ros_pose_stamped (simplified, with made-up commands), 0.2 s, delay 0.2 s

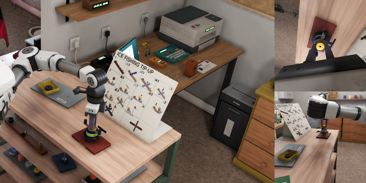R 604 -188 890, 0 0 -100, 86 51 0, 27. Camera -377 -1116 1959, 67 50 -55, 65 -75 13
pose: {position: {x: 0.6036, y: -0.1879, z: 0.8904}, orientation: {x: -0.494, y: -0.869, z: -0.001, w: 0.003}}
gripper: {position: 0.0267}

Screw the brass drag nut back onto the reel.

pose: {position: {x: 0.6036, y: -0.1879, z: 0.8895}, orientation: {x: -0.526, y: -0.851, z: -0.001, w: 0.002}}
gripper: {position: 0.0417}
